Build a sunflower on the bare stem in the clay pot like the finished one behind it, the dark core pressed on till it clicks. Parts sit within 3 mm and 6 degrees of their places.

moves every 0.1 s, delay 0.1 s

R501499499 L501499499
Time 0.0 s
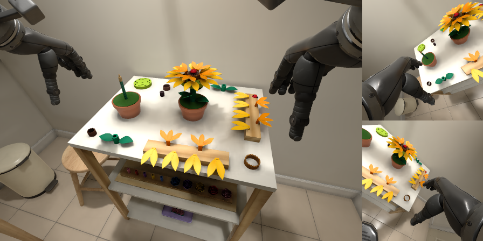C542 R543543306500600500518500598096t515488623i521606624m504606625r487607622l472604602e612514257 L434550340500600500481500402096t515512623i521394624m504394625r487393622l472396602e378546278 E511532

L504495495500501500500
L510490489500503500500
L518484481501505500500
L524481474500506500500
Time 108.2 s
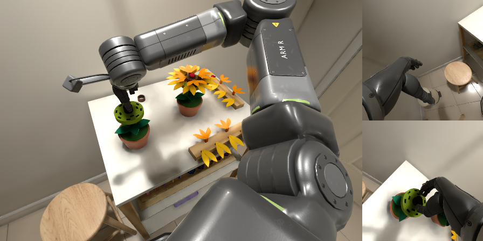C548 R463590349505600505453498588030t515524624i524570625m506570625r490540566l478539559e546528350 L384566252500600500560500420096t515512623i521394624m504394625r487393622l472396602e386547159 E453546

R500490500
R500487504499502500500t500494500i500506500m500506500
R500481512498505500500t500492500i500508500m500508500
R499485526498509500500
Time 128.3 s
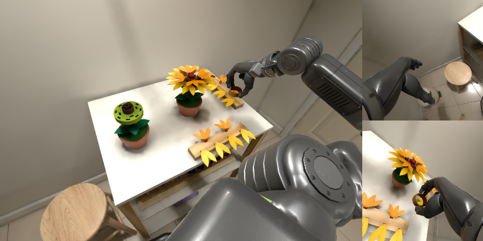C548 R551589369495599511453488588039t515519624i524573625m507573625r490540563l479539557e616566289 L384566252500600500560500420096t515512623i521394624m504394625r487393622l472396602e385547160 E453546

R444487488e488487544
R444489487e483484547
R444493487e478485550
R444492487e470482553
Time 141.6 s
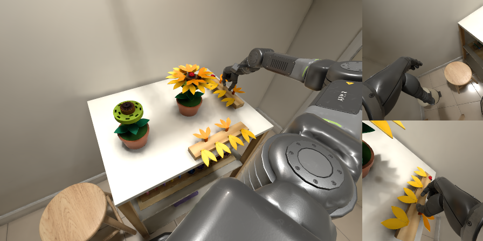C548 R563624420500600500453499588013t515527624i515567625m506543574r490540566l479539560e598553328 L384566252500600500560500420096t515512623i521394624m504394625r487393622l472396602e385547159 E453546

R499513500499500499500
R500507499
hold
hold
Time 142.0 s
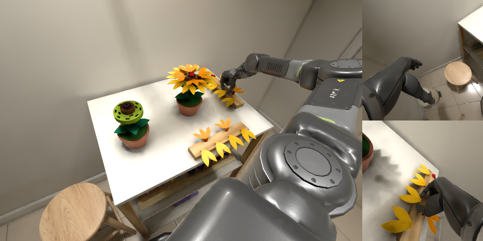C548 R562629420500600499453501588013t515527624i515567625m506543574r490540566l479539560e596553330 L384566252500600500560500420096t515512623i521394624m504394625r487393622l472396602e385547159 E453546

Rt500502500i500498500
Rt500508500i501492500
R499499500t500502500i500497500
Rt500501500m500500499r500500499l500500499
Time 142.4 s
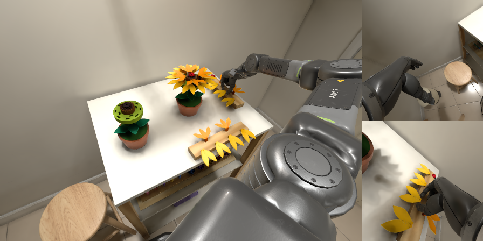C548 R563629420500600500453500588007t515531624i515562625m506543574r490540566l479539560e596553330 L384566252500600500560500420096t515512623i521394624m504394625r487393622l472396602e385547159 E453546

Rt500502500i500497500m500500501r499500500
R499499499m500500501
Rt500504500i501495500l501500500
Rt499500500i500499500
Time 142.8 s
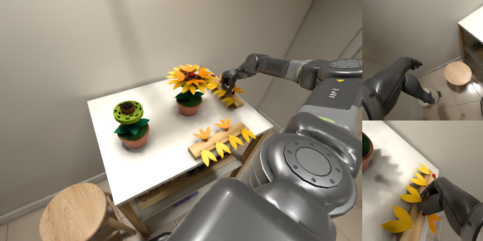C548 R562630420500600500453500588004t515532624i516560626m506544575r490540566l478539559e596553330 L384566252500600500560500420096t515512623i521394624m504394625r487393622l472396602e385547159 E453546

Rt500501500m500500498r500500499
Ri500499499l500500499
Rt500502499i500497499m500500498
Rr500501499
Rm500500499
hold
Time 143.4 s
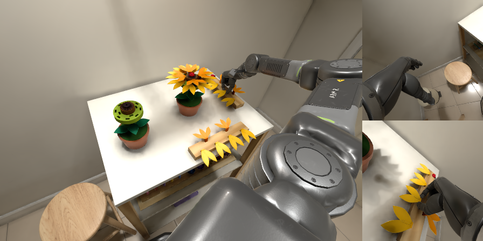C548 R562630420500600500453500588004t515533624i516559625m506544572r490541564l478539558e596553330 L384566252500600500560500420096t515512623i521394624m504394625r487393622l472396602e385547159 E453546

Rr500500499
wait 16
R500498500498500504500
R501497501495500508500
R501494501496500507500t501502500
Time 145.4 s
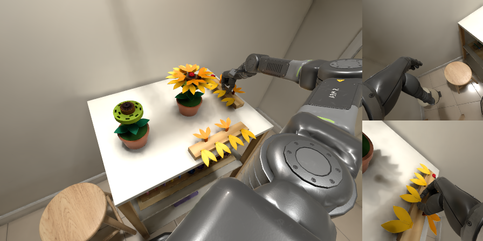C548 R562630420499600499453501588004t515533624i516559625m506544572r490540564l478539558e595553330 L384566252500600500560500420096t515512623i521394624m504394625r487393622l472396602e385547159 E453546

R500490501i500499500
R500485500
R499481499
R498472498t500501500
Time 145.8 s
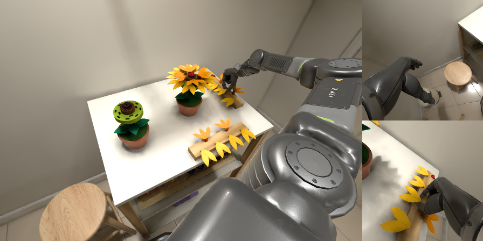C548 R563626420492600495453501588003t515533624i516559626m506544572r490540564l478539558e595553331 L384566251500600500560500420096t515512623i521394624m504394625r487393622l472396602e385547159 E453546

R497463498i500498499
R494453497
R492446495t500502500e507502493 Le501500500
R486444492i500499500
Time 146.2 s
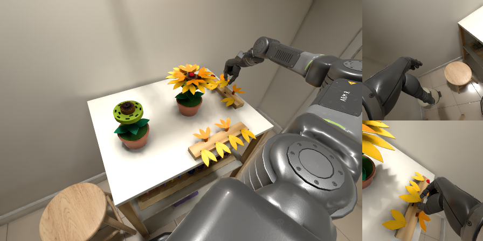C548 R562613420492600495453501588003t515533624i516558625m506544572r490540564l478539558e598553327 L384566251500600500560500420096t515512623i521394624m504394625r487393622l472396602e385547159 E453546

R482445489
R476449485
R471451482i500498499
R466456479
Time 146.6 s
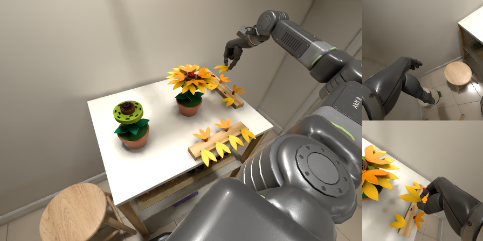C548 R555591416492600496453500588003t515533625i516559625m506544572r490540564l478539558e600553326 L384566252500600500560500420096t515512623i521394624m504394625r487393622l472396602e385547159 E453546

R462461477
R459467475500501500500i500498500
R457471473500504500500
R454476472499508500500
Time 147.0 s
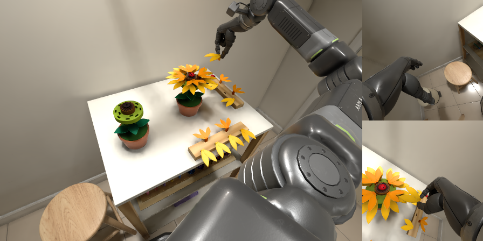C548 R541575407492600496454500589003t515533625i516558625m506544572r490540564l478539558e598552327 L384566252500600500560500420096t515512623i521394624m504394625r487393622l472396602e385547159 E453546

R453480471499511501500
R451485470499514501500t499502499
R451488469500516501500
R451492469500517501500e474490520
